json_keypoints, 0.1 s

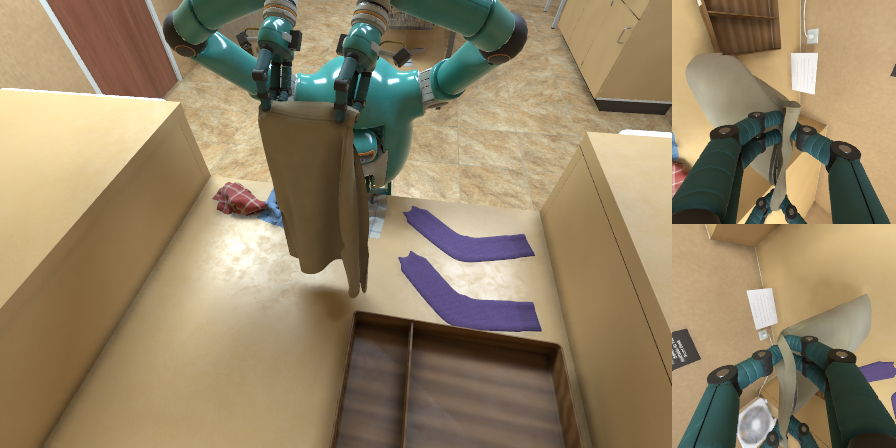R 450 -167 529, 70 -16 -69, -66 22 -72, 0, tips 0 -8 143, 12 7 145, -12 8 145. L 498 -30 533, 67 -30 -68, 64 -23 73, 1, tips 0 10 144, 12 -9 145, -12 -8 145. Base. Camera 1028 -7 878, -64 -6 -77, -3 100 -5
{"right": {"points": [365.3, -147.4, 612.4, 456.4, -168.9, 536.6, 443.3, -164.5, 522.2], "thumb": [0.0, -8.1, 142.7], "index": [11.5, 6.9, 144.8], "middle": [-11.5, 8.1, 145.1]}, "left": {"points": [417.3, 6.3, 615.1, 504.3, -32.0, 541.0, 490.7, -27.1, 525.6], "thumb": [0.0, 9.5, 143.8], "index": [11.5, -8.9, 145.3], "middle": [-11.5, -8.4, 145.0]}, "base": [0.0, 0.0, 0.000]}

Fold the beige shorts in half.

{"right": {"points": [370.1, -149.2, 620.5, 467.1, -165.2, 551.0, 454.5, -161.8, 535.6], "thumb": [0.0, 7.9, 133.8], "index": [11.5, -6.2, 138.7], "middle": [-11.5, -6.1, 138.2]}, "left": {"points": [413.5, 8.9, 624.4, 506.4, -25.5, 556.0, 494.2, -22.0, 540.5], "thumb": [0.0, -9.3, 133.8], "index": [11.5, 6.1, 138.3], "middle": [-11.5, 5.1, 138.2]}, "base": [0.1, 0.0, 0.000]}
